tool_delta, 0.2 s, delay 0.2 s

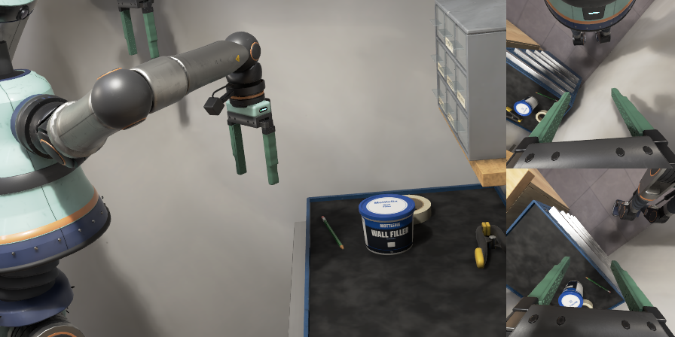R -52 483 1256, 0 100 0, -65 0 76, 80. L -282 298 1602, 0 100 0, -65 0 76, 80. Camera 1580, -4 35 93, 99 12 0

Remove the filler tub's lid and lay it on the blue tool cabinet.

R500500544500500500500 L500500544500500500500
